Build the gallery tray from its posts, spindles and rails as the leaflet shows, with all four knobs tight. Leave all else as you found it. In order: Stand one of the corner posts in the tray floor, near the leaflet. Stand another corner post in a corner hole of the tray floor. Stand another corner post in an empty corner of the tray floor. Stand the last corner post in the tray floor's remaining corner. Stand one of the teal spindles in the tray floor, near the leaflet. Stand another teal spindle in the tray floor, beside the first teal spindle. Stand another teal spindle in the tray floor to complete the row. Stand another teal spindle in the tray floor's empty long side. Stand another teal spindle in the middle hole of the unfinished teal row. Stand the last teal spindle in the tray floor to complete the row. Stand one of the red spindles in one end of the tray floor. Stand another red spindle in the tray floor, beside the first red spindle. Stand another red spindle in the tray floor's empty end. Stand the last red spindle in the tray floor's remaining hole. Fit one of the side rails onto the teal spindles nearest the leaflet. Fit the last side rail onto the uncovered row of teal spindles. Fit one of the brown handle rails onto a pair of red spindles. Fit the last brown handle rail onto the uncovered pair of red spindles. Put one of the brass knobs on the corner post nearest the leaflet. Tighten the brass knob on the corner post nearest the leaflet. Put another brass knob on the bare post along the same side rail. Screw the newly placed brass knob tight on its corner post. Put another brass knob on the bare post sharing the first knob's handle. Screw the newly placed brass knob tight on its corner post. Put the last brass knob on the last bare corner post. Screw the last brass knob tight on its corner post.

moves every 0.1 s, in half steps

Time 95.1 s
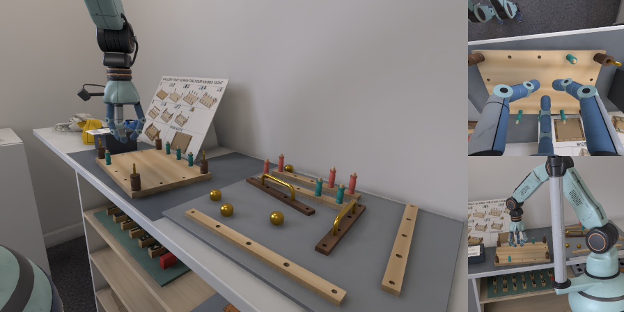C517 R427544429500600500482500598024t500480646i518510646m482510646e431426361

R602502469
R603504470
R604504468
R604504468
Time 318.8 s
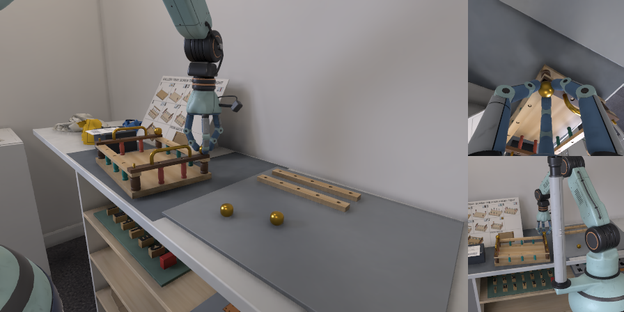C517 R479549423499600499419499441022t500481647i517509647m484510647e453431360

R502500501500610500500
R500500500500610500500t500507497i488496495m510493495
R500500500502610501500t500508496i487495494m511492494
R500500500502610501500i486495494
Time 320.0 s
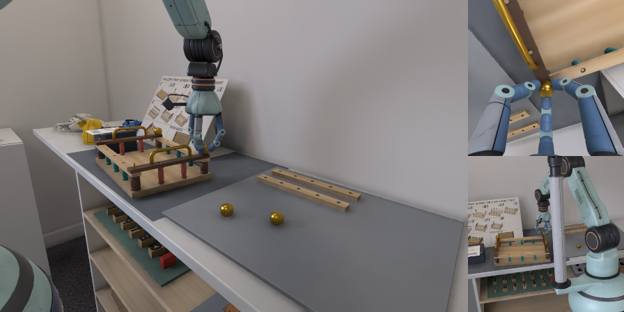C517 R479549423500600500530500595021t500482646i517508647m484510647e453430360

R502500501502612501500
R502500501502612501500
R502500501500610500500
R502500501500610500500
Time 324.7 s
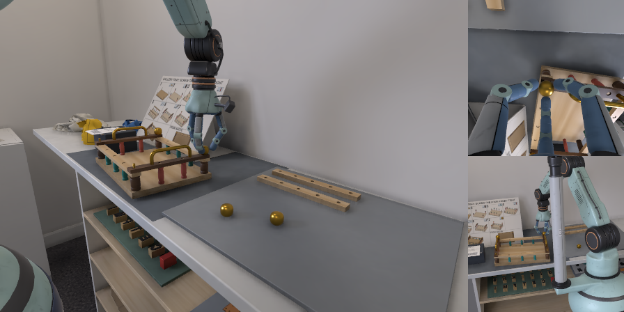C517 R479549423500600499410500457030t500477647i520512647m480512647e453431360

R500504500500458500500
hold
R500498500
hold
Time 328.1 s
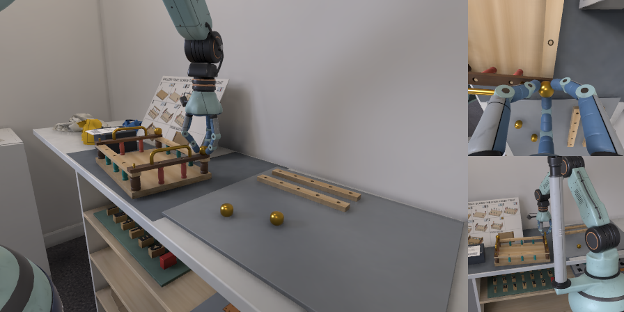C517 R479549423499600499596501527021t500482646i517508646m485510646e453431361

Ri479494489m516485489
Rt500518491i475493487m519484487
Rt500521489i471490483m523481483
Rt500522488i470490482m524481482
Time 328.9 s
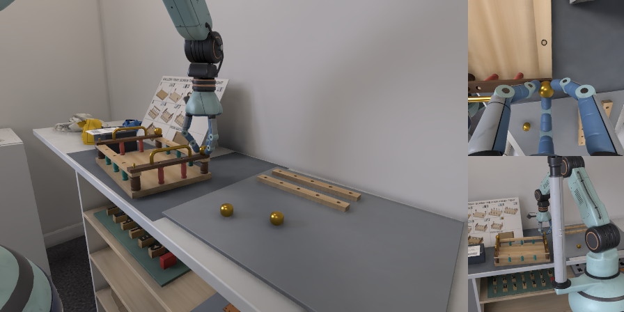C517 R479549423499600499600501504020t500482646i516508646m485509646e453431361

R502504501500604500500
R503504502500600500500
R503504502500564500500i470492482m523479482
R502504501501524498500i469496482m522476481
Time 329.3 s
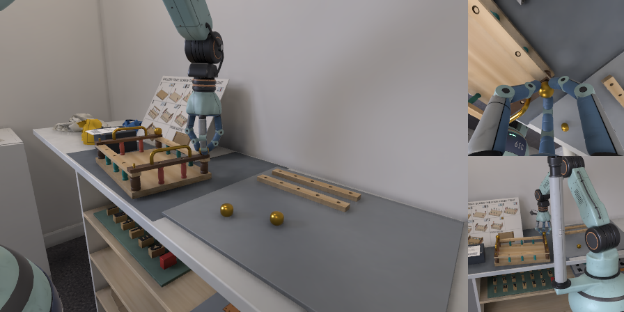C517 R479549423499600499586500450020t500483646i518503645m486513646e453431361

hold
Rt501522488i468499483m521474481
R502504501500506500500
R503504499500534500500t501521488i467500482m520473481
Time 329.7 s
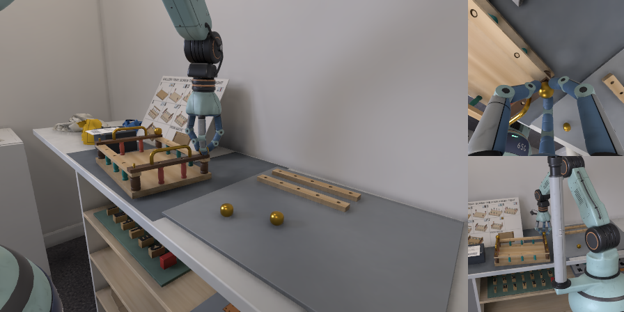C517 R479549423500600500584500445020t500483646i517504645m486513646e453431361

R503504499500560500500
R503504499500544500500t501521488i467501482m520471480
R503504499500518500500
Rt501522488i468500483m519470481
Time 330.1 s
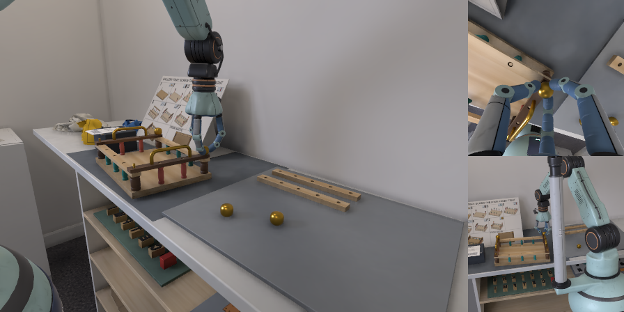C517 R479549423500600500568500426020t500482646i516505645m487512646e453431361

hold
Rt501517491i475497487m517477485
R502502501t500506498i492499497m506493497
Rt500499500i501500500m499500500
Rt500497500i503502500m497501500
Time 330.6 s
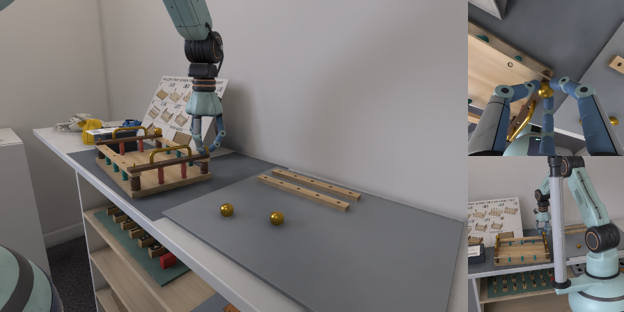C517 R479549423500600500567500426023t500480646i517505646m485514647e453431361

Rt500495500i504503500m496501500
hold
Rt500498500m498501500
Ri501502500m498501500
R499496497i501503501m497499500
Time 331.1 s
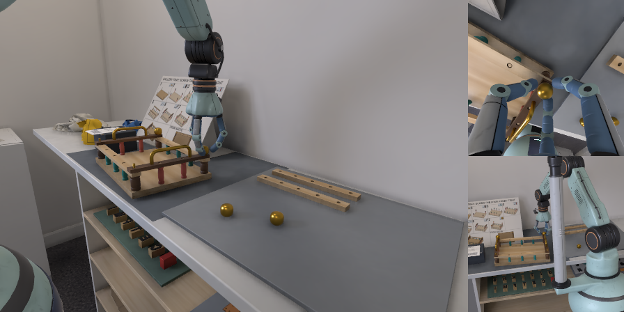C517 R479550424500600500567500426031t500476646i521508646m482515647e453431361

R500474496500494500500t500499500i501503501m497498500
R503452488500484500500i501503501
R510456469500456500500
R517472449498428499500m499499500
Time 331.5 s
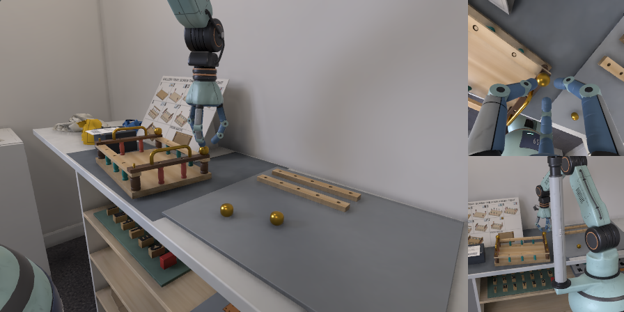C517 R480542420500600500578500438033t500475646i522511647m479513647e452427356

R521490440498416499500i500501500
R522506438500414500500
R521512440500412500500
R519512439498412499500
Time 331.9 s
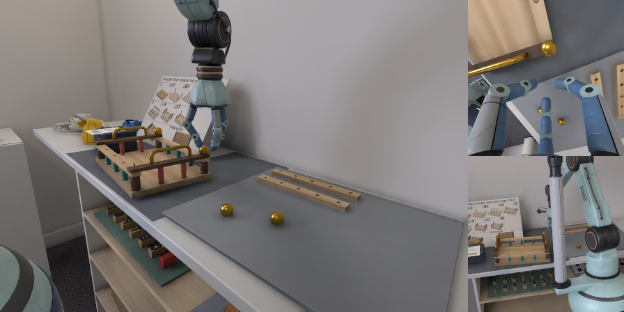C517 R485542407500600500600500498033t500475646i521512647m479512647e453422348

R520512437498412499500
R522514438498412499500
R521514440500412500500
R519514439500412500500
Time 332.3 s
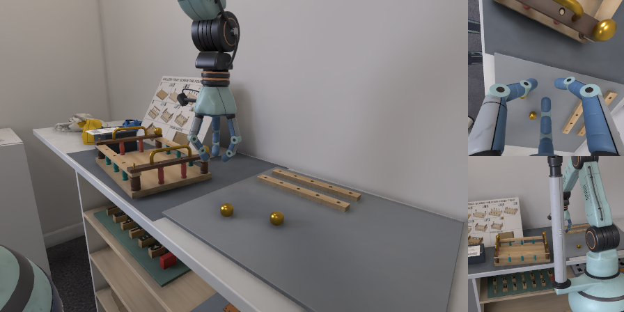C517 R488544395500600500585500553034t500475646i521512647m479512647e454419342

R522514438498412499500
R521512440498412499500
R521514440498412499500
R520518442498414499500
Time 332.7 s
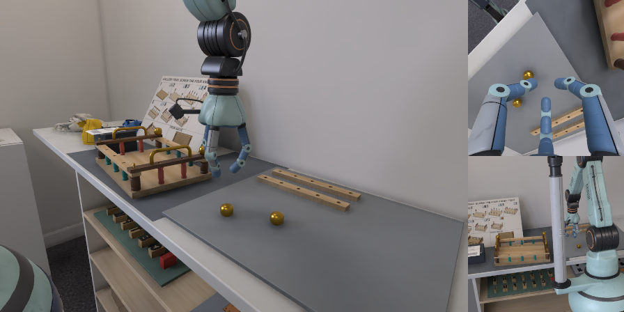C517 R493548380499600500526500597034t500475646i521512647m479512647e456418337

R517532449498426499500
R513544461498442499500
R508544479498468499500
R503534492498488499500
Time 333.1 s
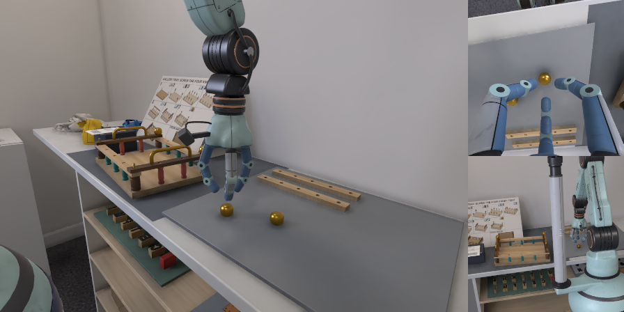C517 R496556371499600500483500599034t500475646i521512647m478512647e460420338

R501518498
hold
hold
hold
hold
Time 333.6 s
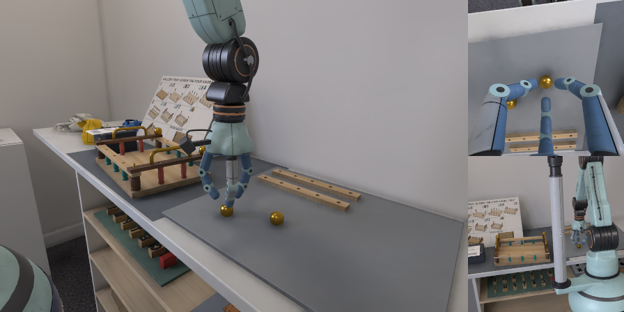C517 R496558371500600499482501598034t500475646i521512647m478512647e462421339

R500516500
R500530500
R500530500
R500522500
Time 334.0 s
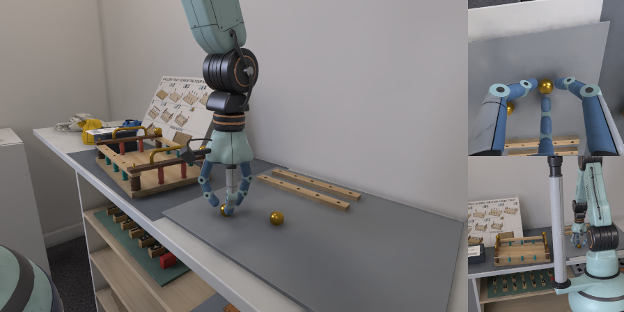C517 R496563371499600499482501598034t500475646i521512647m478512647e464424342

R500512500
hold
hold
Rt500504500i496498500m504497500
hold
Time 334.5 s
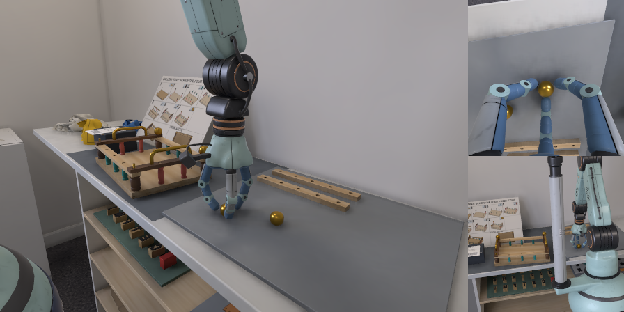C517 R496565371500600499482501598033t500476646i521512647m479512647e465425342

Rt500504500i496498500m505497500
Rt500504500i496498500m505498500
Rt500504500i496498500m505498500
Rt500501500i499500500m501500500
Rt500504498i494497497m506496497
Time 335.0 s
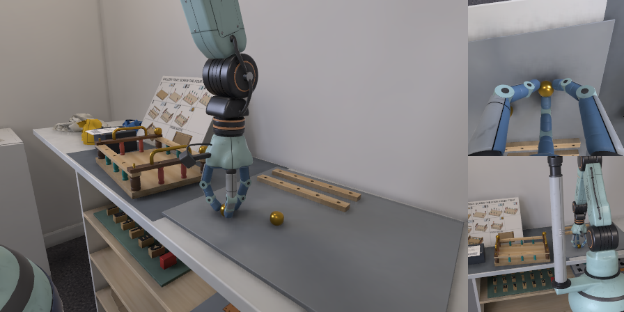C517 R496564371500600499482501598024t500480647i517510647m483510648e465425342

Rt500508496i489494494m511493494
Rt500511495i486492492m515491492
Rm514492492
hold
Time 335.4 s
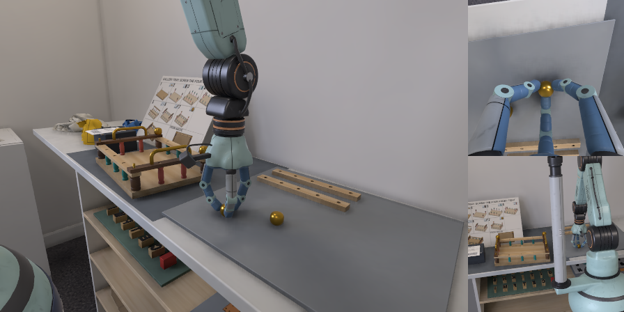C517 R496565371500600499482501598021t500481646i516509646m484509647e465425343

hold
hold
R500496500
R500492500
R500478500
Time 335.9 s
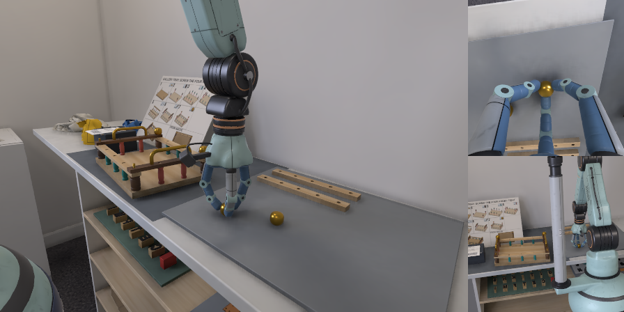C517 R496564371500600499482501598021t500481646i516509646m484509646e465424342

R500468500
R500468500
R500476500
R500486500
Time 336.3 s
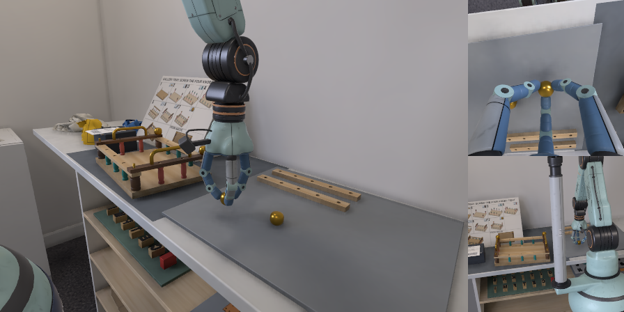C517 R496558371500600499482501598021t500481646i516509646m484509646e461421339

hold
hold
R500474500
R500444500500498500500
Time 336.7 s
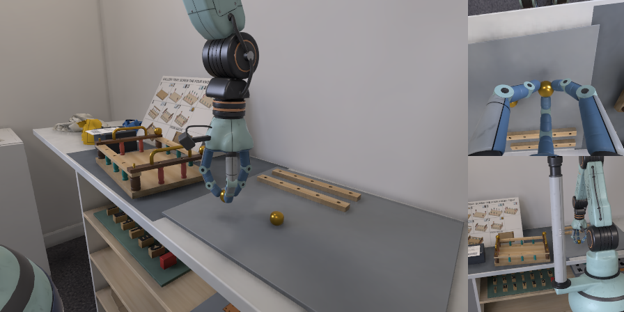C517 R496555371500600499482501598021t500481646i516509646m484509646e460419337

R494420501500496500500
R485408509500488500500
R463418529500468500500
R439442545499450502500
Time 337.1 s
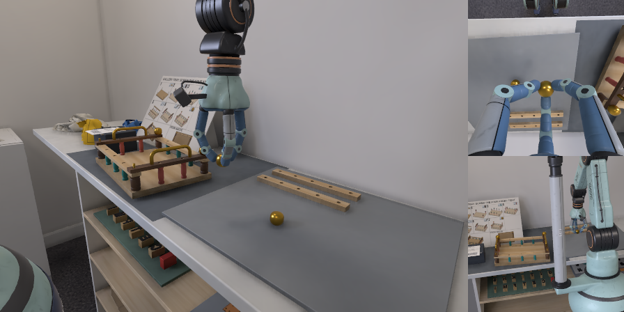C517 R494538373500600500475500597021t500481646i516509646m484509646e449412329

R425472557499436502500
R419496563500428500500
R415506565500426500500
R414508567501426503500
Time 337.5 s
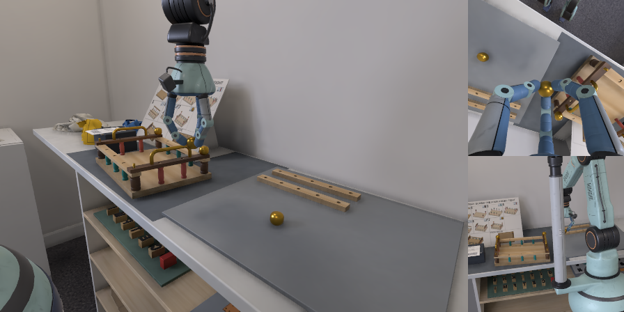C517 R475534387501600499427501568021t500481646i516509646m484509646e443411331

R415508565501428503500
R415508565502426501500
R414508567502426501500
R412508566501426503500
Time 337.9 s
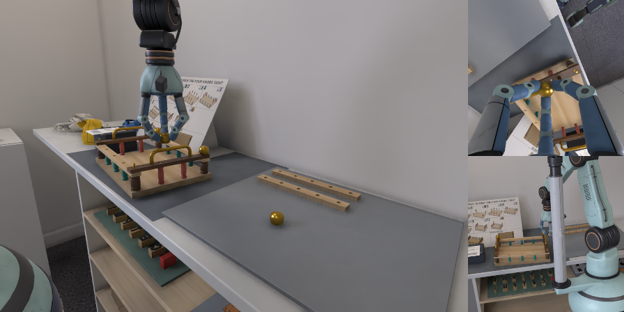C517 R456535402501600499402501519021t500481646i516509646m484509646e440414338

R415508565501426503500
R415508565502426501500
R414508567502426501500i488493494
R414508567502426501500
